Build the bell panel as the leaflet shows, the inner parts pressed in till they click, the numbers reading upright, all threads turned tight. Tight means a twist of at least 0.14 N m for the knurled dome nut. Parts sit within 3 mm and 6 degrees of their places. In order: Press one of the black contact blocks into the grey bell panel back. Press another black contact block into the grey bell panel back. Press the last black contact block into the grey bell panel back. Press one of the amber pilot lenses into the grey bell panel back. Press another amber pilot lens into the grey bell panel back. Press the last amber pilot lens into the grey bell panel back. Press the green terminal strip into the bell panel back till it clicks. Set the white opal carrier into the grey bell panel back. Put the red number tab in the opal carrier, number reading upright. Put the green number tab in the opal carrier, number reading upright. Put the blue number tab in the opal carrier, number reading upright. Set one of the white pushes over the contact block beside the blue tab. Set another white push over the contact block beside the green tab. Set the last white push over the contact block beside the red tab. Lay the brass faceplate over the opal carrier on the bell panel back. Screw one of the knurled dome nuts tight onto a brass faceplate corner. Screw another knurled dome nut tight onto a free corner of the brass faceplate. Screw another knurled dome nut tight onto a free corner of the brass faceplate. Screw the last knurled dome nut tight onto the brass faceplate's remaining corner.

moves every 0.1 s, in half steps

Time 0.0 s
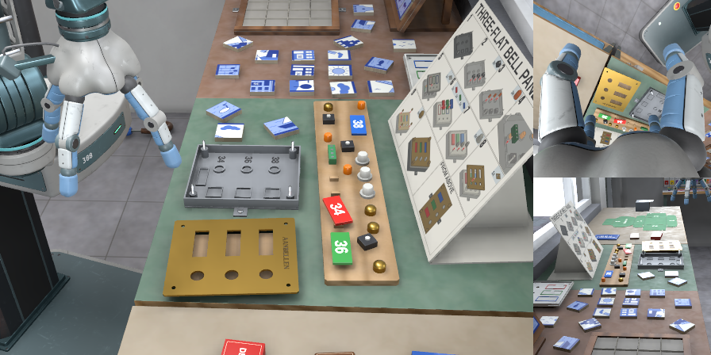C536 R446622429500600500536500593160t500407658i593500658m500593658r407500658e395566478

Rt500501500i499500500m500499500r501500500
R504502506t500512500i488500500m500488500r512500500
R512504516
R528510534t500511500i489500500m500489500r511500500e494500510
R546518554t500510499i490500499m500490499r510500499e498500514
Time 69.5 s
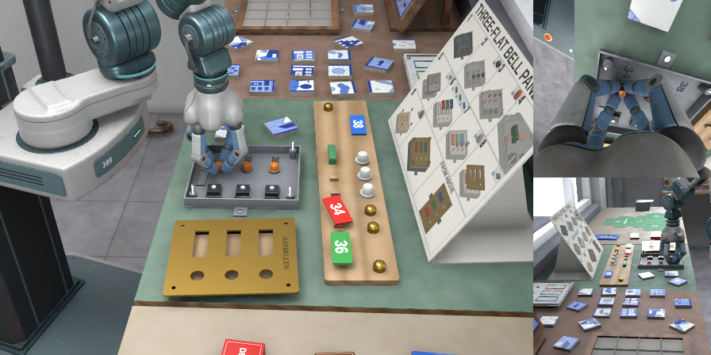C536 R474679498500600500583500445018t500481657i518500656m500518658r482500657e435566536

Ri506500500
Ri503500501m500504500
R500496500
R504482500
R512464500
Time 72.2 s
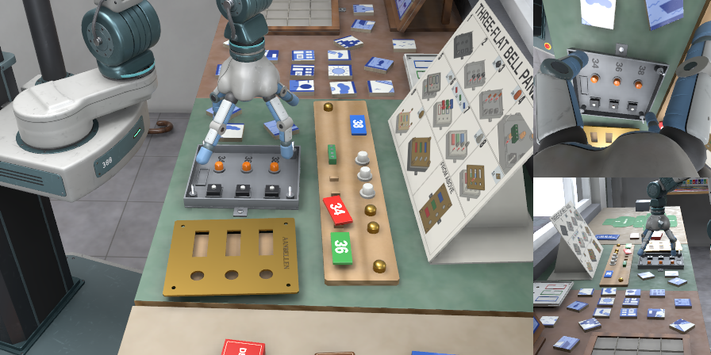C536 R492665500500600500573500432141t500420658i624500639m500581658r376500638e439567536

R610510511500574500500t500512500m500489500
R622518509500582498500t500511500m500489500
R616524511500580498500t500511500m500490500
R602526511500570498500t500512500m500489500
R572522507500550498500t500512500m500489500
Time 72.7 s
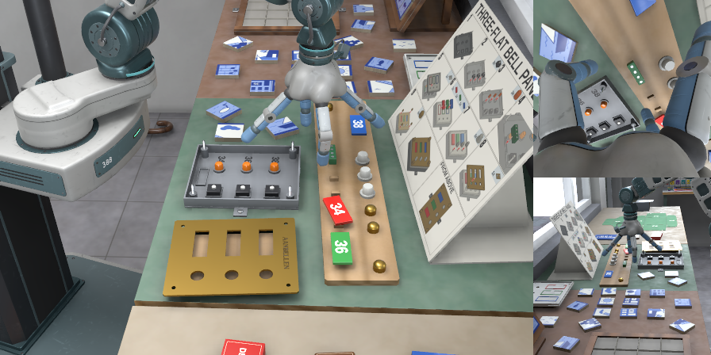C536 R521670503499600500512500401108t500438658i624500638m500565658r376500638e461576529

R544514502500530498500t500512500m500489500
R520504500500514496500t500512500m500489500
R508502500t500512500m500488500
Rt500512500m500488500
Rt500506500m500487500
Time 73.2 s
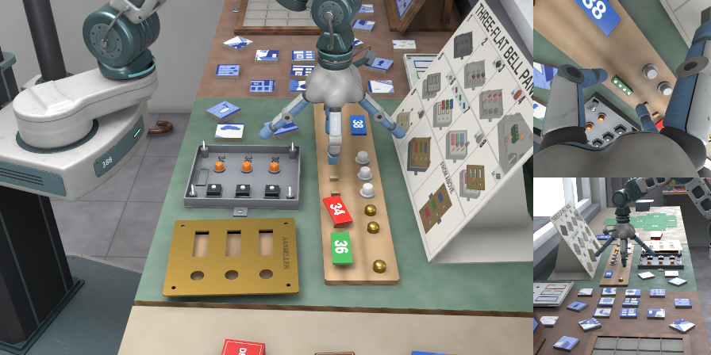C536 R527672504500600500497500400073t500457658i624500638m500549658r376500638e465579528

Rt500502499m500497499
Rt500506499i499500501m500492498r501500501
Rt500502500i500500499m500496500r501500500
Rt500504499i499500500m500491498r501500501
Rt500507498i496500503m500486497r504500504
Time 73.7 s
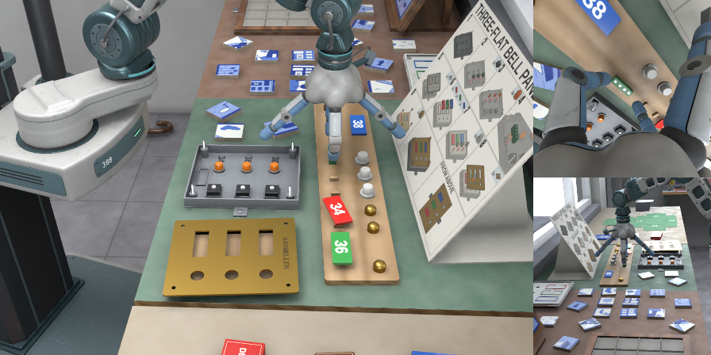C536 R527672504500600500498500400057t500463657i623500639m500539657r377500639e465578528

R500508500t500498500i501500499m500500501r499500499
R500514498i501500500m500504501r499500499
R498518498m500507502
R498518500t500498501i501500499
R500516500
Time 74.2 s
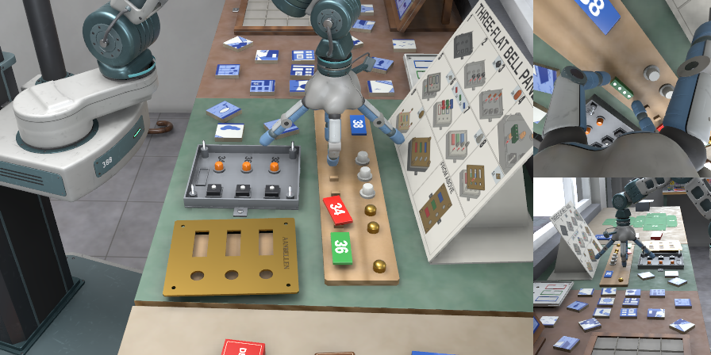C536 R527676503500600500498500400058t500461657i624500639m500538657r376500638e466579528

R500510500
R500506500
R500502500
hold
hold
Rt500505500m500495500
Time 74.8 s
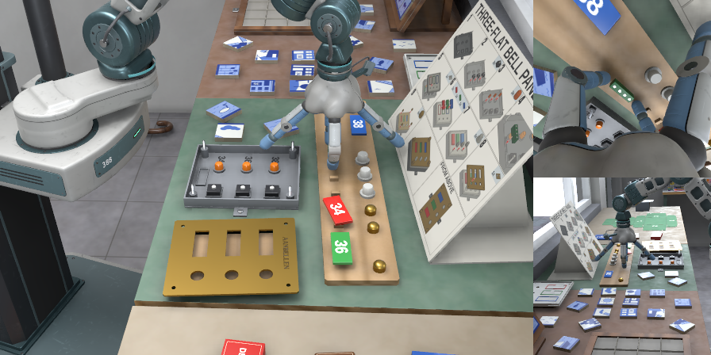C536 R527677503500600500498500400059t500461658i624500638m500539657r376500638e467580527

hold
Rt500505500m500495500
Rt500505500m500495500
Rt500505500m500495500
Rt500505500m500495500
Rt500503498m500495498
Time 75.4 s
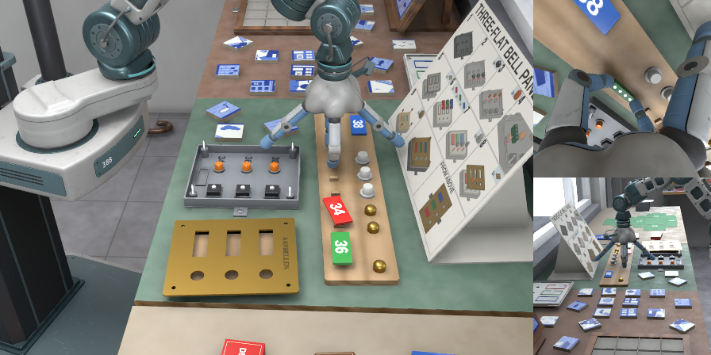C536 R527677503500600500498500400045t500468658i624500638m500532658r376500638e467580527

Rt500508496i497500503m500487494r505500504
Rt500513494i494500506m500479491r507500506
Rt500514494i493500506m500478490
R498490500t500513495i492500506m500479491r507500505
R496472500i493500506r507500505
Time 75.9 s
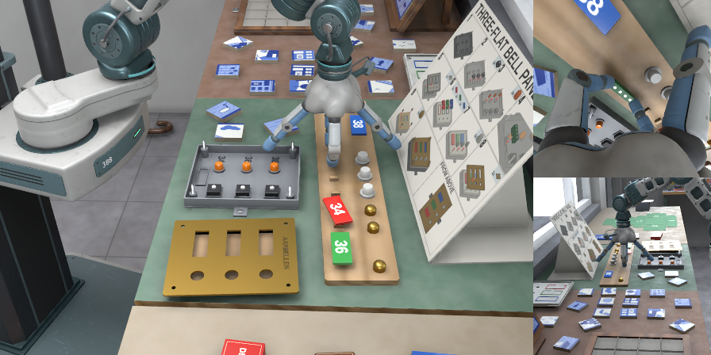C536 R527676503500600500498500400042t500470656i617500644m500531657r383500644e466580528

R484456496i493500505r507500505
R466450494i493500505r507500505
R444460489500502502500i494500504r507500505
R420482485i494500504r507500504
R398496483500502500500i495500503r507500504
